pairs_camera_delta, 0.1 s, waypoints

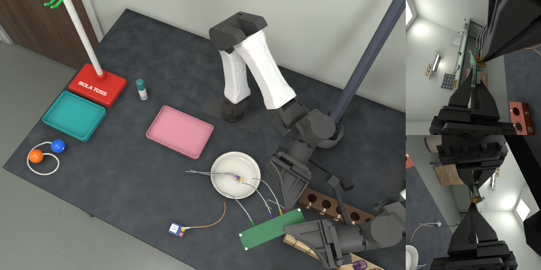R 199 164 815, -55 78 -30, 6 -32 -95, 3. L 192 208 794, -98 19 8, 12 24 96, 4. Camera 1048, -1 -44 -90

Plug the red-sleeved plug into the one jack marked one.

R: position x=+1 y=+1 z=+0 rotation rx=-0.1 ry=+0.1 rz=+0.0 grip=-3 | L: position x=-1 y=+0 z=-1 rotation rx=+0.4 ry=+0.3 rz=-0.1 grip=-4
